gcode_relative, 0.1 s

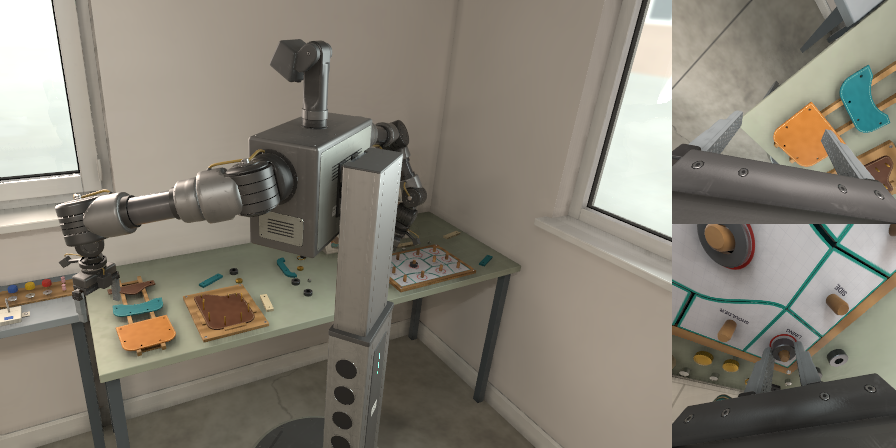R 5 -597 34, 30 5 -95, -16 99 0, 29. L 577 258 132, 0 0 -100, 0 -100 0, 110. Base. Camera -482 1143 970, 34 -85 -41, -92 -39 5

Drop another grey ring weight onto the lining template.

T1 G91 G1 X0.3 Y0.2 Z-0.4 A0.0 B0.0 C0.0 S0.0
